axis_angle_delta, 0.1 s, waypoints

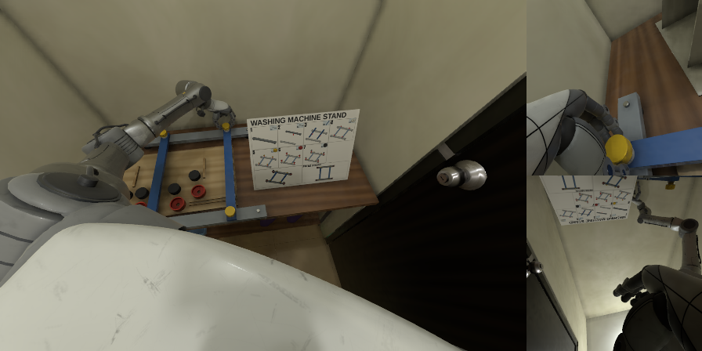R 81 -290 192, 45 -35 82, 52 85 9, 104, tips 9 -10 133, 25 112 135, 7 113 135, -11 113 131. L 675 452 83, -2 1 -100, -79 61 2, 33, tips 15 -25 133, 26 -75 135, 7 -74 135, -10 -44 64. Base. Camera 117 28 719, 49 20 -85, 38 -93 0

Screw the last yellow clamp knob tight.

right position: -0.1 0.0 0.0; rotation: 0.02 -1.00 -0.02 0.1; thumb: 0.0 0.0 0.0; index: 0.0 0.0 0.0; middle: 0.0 0.0 0.0; ring: 0.0 0.0 0.0
left position: -0.1 -0.1 0.1; rotation: -0.01 -0.02 1.00 28.0; gripper: 4.0; thumb: -0.1 0.3 0.0; index: -0.1 -0.4 0.0; middle: 0.0 -0.4 0.0; ring: 0.0 0.0 0.0
base: 0.0 0.0 0.0
